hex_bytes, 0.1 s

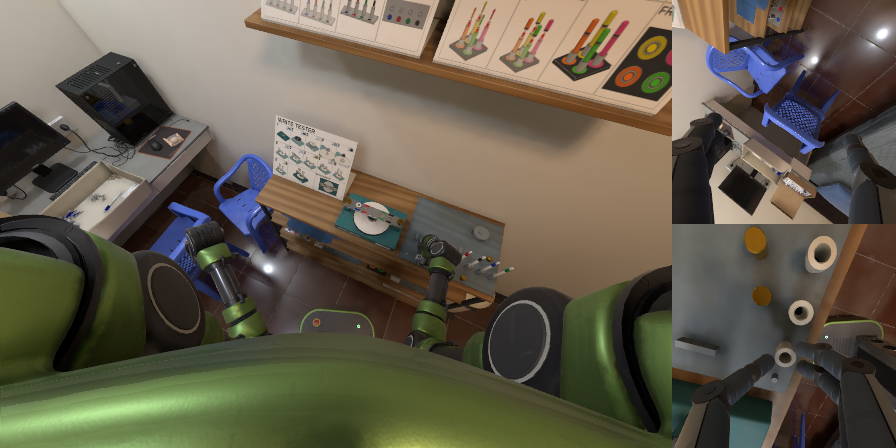R 367 939 308, 0 100 0, -4 0 -100, 22, tips 0 -19 144, 12 20 146, -12 20 146. L -435 765 270, -35 82 45, -13 44 -89, 126, tips 0 75 145, 12 -74 147, -12 -74 147. Base. Camera 990, 0 90 44, 100 0 0

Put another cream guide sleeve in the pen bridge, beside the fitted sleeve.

8008008007FF80B813DAE8008008008008008008008008008037FC801800800800000800800800800800800800800800800800800
